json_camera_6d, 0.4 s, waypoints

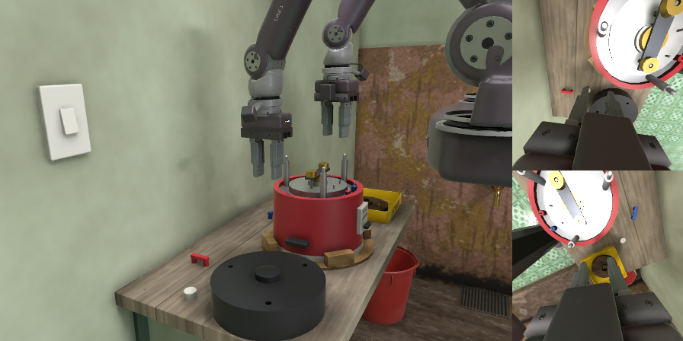R 194 -96 956, 4 97 26, -69 -16 70, 36. L 24 2 823, 3 96 26, 84 11 -53, 33. Base. Camera 402, -3 -97 -25
{"right": {"position": [0.194, -0.096, 0.956], "rotation": [-0.720, 0.204, -0.663, -0.693, -0.161, 0.702], "gripper": 0.036}, "left": {"position": [0.024, 0.002, 0.823], "rotation": [0.539, -0.237, 0.808, 0.842, 0.113, -0.528], "gripper": 0.033}, "base": [0.000, 0.000, 0.000]}

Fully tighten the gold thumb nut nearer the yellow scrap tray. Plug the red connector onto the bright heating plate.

{"right": {"position": [0.161, -0.060, 0.905], "rotation": [-0.082, 0.254, -0.964, -0.996, 0.013, 0.088], "gripper": 0.036}, "left": {"position": [-0.054, 0.056, 0.817], "rotation": [-0.177, -0.248, 0.953, 0.984, -0.066, 0.166], "gripper": 0.030}, "base": [0.000, 0.000, 0.000]}
